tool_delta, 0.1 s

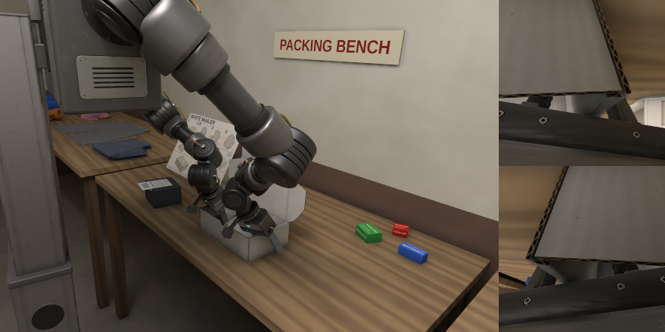R 84 556 925, 50 85 13, -62 26 74, 58. L -85 557 1123, 22 86 46, -63 -24 74, 57. Base. Camera 583, 1 32 95, 100 -4 0

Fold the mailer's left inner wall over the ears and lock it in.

R500503501499500500502 L501497501500500500502 B500500500
